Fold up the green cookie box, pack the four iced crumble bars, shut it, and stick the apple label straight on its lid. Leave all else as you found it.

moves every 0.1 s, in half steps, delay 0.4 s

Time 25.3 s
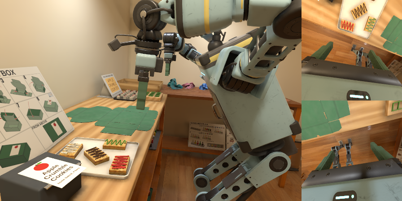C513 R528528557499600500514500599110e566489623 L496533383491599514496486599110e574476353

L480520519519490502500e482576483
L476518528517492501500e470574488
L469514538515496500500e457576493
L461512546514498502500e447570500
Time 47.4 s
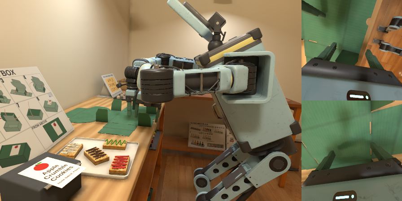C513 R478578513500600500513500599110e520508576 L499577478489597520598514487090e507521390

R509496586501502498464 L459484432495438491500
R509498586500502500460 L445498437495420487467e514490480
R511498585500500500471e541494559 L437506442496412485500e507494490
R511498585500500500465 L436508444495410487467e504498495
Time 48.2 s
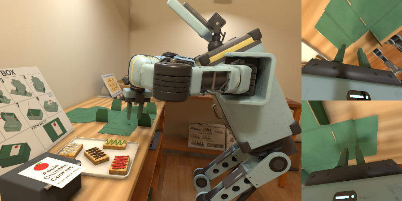C513 R482573544500600500514500599014e532505599 L484569453490599509586504551030e516517375

R508534559 L462548467497442492500
R505558536 L480566482497470496500
R502552514 L492556494
R500532504 L497534501
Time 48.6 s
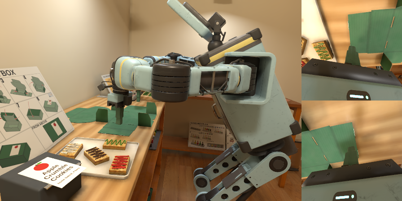C513 R484573562499600500514501599000e541505610 L470572441497600501535500594000e515517376

R501514498 L501514503
hold
hold
R497504492501500498500 L498504508
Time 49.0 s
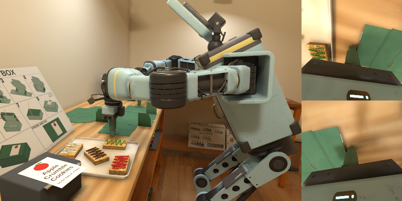C513 R485583569500600500514500599000e545510614 L466584438500600500515500599000e514522378

R494504484 L497504516
R493504481 L495504520
R494504484 L498504514
R496504489 L499504511
hold
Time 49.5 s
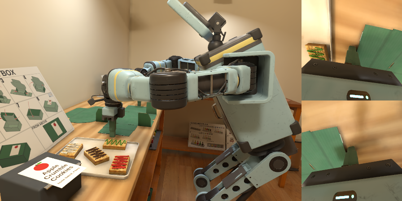C513 R485583569500600500514500599000e545511613 L466584438500600499515501599000e514523378

L500502509503502499500
hold
hold
R497498492 L500498509
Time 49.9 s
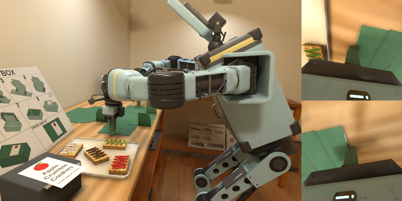C513 R484583567500600501514499599000e543511612 L465584440500600499515501599000e513523380

R498490490 L500490509
R497478488 L501478512
R498466486 L504466515
R498462481503500499500 L504462520497502501500
R498464477509500500500 L504464524490502502500e485474522
R496466471512500499500 L504468529488502501500
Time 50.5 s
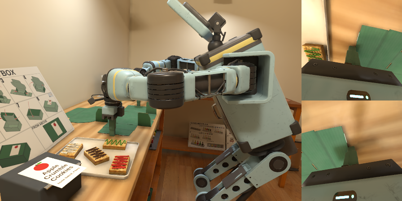C513 R484582567500600501514499599000e543510612 L465583440500600499515501599000e513523380

R495472473510498498500 L505472527491502500500
R499486502496498500500 L501486498505502498500
R504490530481500502500 L496492470519502498500
R506468534483502503500 L496470465516500499500
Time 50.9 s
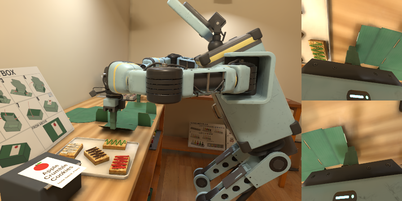C513 R484575564501600505515495599000e541506610 L466576443499600495515505599000e511519382

R502444519e522476515 L498444481507500499500
R501456507 L499456493
L499484497
L498498499
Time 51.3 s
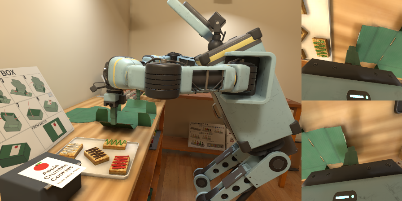C513 R484571565501600503514497599000e542505611 L466572442500600497515503599000e512517381

hold
R500500500
hold
L500500500
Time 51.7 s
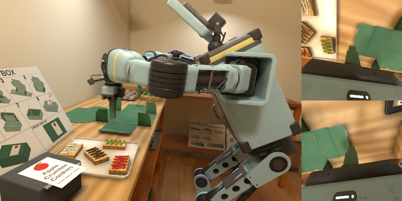C513 R484563567500600500514500599000e546502613 L465564440500600500515500599000e513515379

hold
R499500493500500500512 L505498504499506502521
R493498453 L526490530502534505500e500492500
R489496411500500500539 L549482556504566511540e499488502
R487496390 L562480566503580512530e498486504
R486496388500500500540 L565478568503582512536
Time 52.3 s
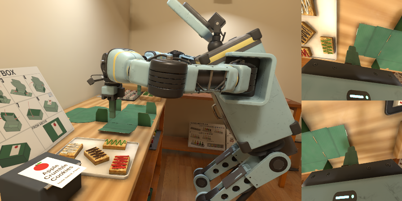C513 R484563567500600500515500599000e546502613 L465564440500600500516500599000e513515379

R485496389500500500533 L566478571503584512500
R487496390500500500540 L566482572504584511529
R488494388499498502535 L564486572504582511500
R487498390499498502526e460496415 L561498568504582511512e485502524
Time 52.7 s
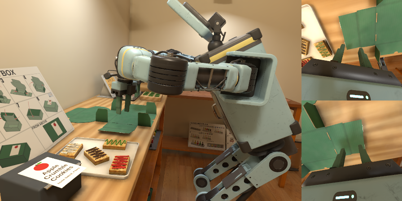C513 R482562549500600500514500599048e537500604 L476560451493600503559502581049e513513379

R486516397e465504415 L547534551503582512500e491518515
R487542410e470520422 L530570531504578511500e499536502
R492574441e478538448 L513590515504552506500e503526493
R497592472 L504588506503522504500e505546494
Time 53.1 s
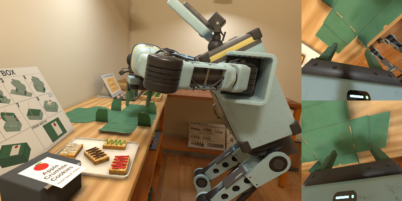C513 R479561525500600500514500599105e526500588 L490557466488599512595507531090e510512384

R501564494 L502556501
R500522500 L500520500500502500500
hold
hold
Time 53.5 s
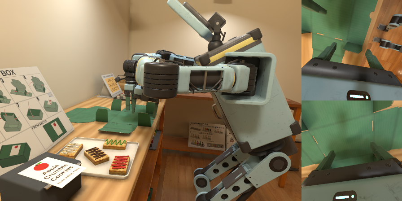C513 R477573509500600501514499599110e520504572 L495572472489598519598514486090e509517385

L500500500
hold
hold
R499516502 L499500502500498500500
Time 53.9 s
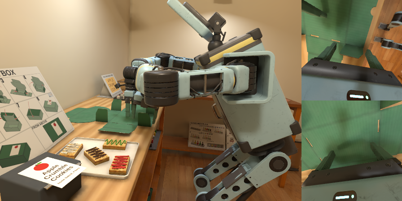C513 R477578508500600500514500599110e519508571 L496576472489598519598514484090e510522385

R501532503500502500500 L497500501
R501534503 L497500501
R500526500 L496500500
L492500503
R500518500 L486498502
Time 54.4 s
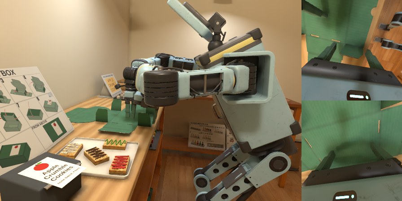C513 R477580509500600500514500599110e519508571 L496576473489597519598514485090e510522385

L484488501
L486478502
L481472502
L472468503
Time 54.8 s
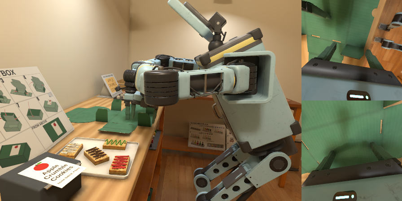C513 R477582509499600499515501599109e519511571 L495576473489598519598514485090e509522385

L464468505
L457470507
L448476507
L442484506
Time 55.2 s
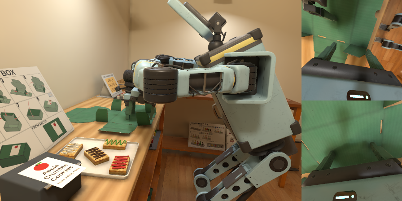C513 R477582509499600499515501599109e519511571 L491571473489598519598514485090e509521386

L442494506
L444502507e491494520
L451510506
L455508506500500500510
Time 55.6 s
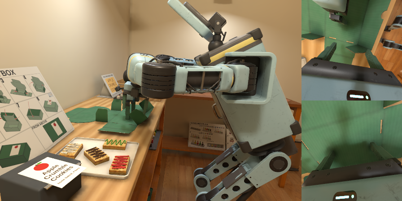C513 R477582509499600499515501599109e519511571 L483565475489598519598514485090e507518389

L451482506500498496500
L441454508499500488517
L424462511500500487500
L414494513498500486500
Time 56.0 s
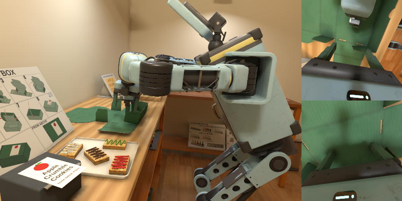C513 R477582509499600499515501599109e519511571 L472565476489598519598514485090e505517393

L422530510498500486500
L440556510498500486500
L467582504498500486500e492528551
L491592500497500488500
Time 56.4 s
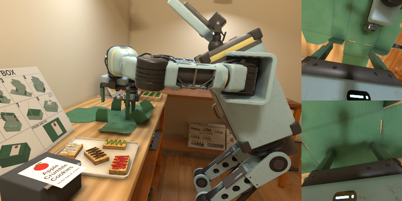C513 R477582509499600499515501599109e519511571 L458559478498598518599505485110e502514402

L501562498
L500524500
L498502499500498500500
L498502499
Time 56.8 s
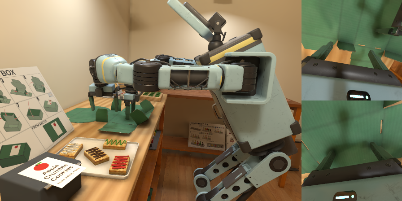C513 R477582509499600499515501599109e519511571 L448572480509598516599493485110e499518416

hold
hold
hold
hold
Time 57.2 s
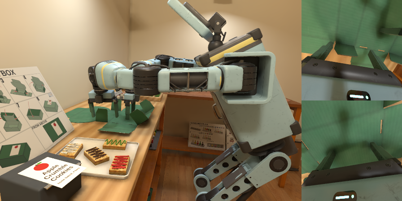C513 R477582509499600499515501599109e519511571 L449577480510598516599492486110e499522418

L496504500
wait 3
L504500495
L511496494501502498500
L511488494500502496500
L512478497499500493500
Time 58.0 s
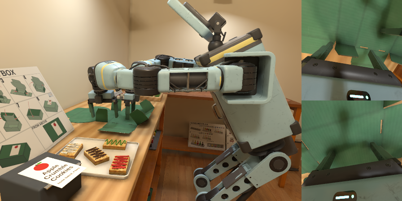C513 R477582509499600499515501599109e519511571 L448577480510598516599492486110e499522418

L516470499500500491500
L524466496499500488500
L534464494499500488500
L543468493499502488500
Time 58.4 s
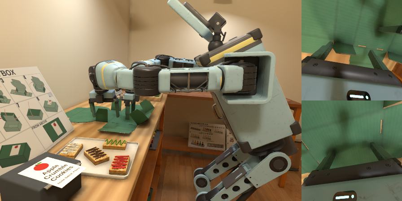C513 R477582509499600499515501599109e519511571 L450576479512598516598491485110e499522416

L550476492497502488500
L548480492498500490500
L550488492499500493500e506494468
L552498493500500496500e507498466
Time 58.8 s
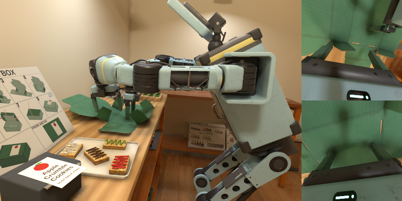C513 R477582509500600499515501599109e519511571 L455568478517597516598485486110e499519414

L552504493e511506461
L551508491500500500500e511506463
L543512493500500504500
L533516496501500507500
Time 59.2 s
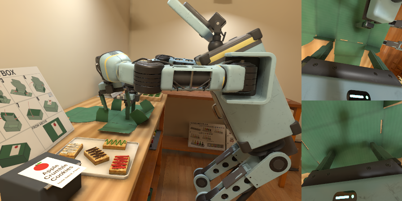C513 R477582509499600499515501599109e519511571 L466564476524596514597479485110e500518408

L517514497502500510500
L503510499501500512500
L481502502501500516500
L463494505503500521500
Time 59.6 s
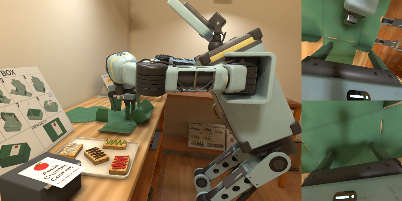C513 R477582509499600499515501599109e519511571 L477565475522596514597480485110e503519400

L454494505502500519500
L458498505501500512493
L471504504
L488506501501500503479
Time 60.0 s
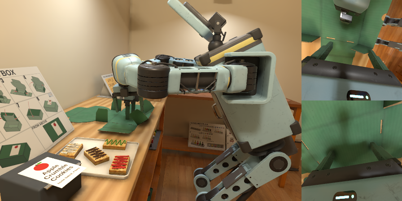C513 R477582509499600499515501599109e519511571 L478566475513598516598489485110e504519397

L498508499500500500500
L498510499499500497473
L498514499499500493500
L498514499500500491475
